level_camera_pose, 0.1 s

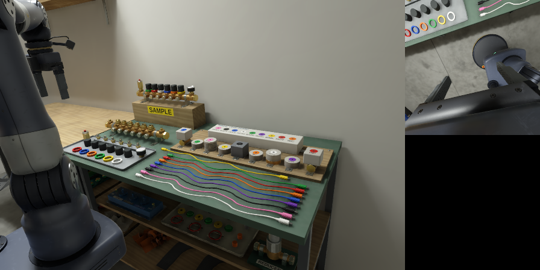R -471 143 797, 0 100 0, 84 0 -54, 110. Base. Camera 1362, -3 37 93, 100 8 0
R382536449500600500584500446110 B500500500

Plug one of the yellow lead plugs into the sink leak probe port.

B522446500
